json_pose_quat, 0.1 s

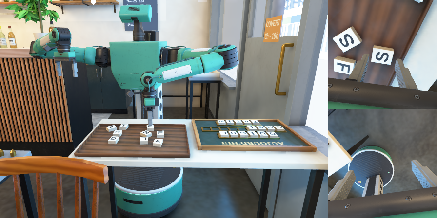R 387 -300 254, 0 0 -100, -18 -98 0, 110. L 457 198 51, 1 1 -100, -94 -35 -1, 51. Base. Camera 1423 530 429, -92 -25 -30, -26 97 -1
{"right": {"position": [0.387, -0.300, 0.254], "rotation": [0.001, -0.996, 0.093, 0.000], "gripper": 0.110}, "left": {"position": [0.457, 0.198, 0.051], "rotation": [0.004, -0.823, 0.568, -0.002], "gripper": 0.051}, "base": [0.000, 0.000, 0.000]}

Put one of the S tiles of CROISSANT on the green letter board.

{"left": {"position": [0.457, 0.198, 0.049]}}
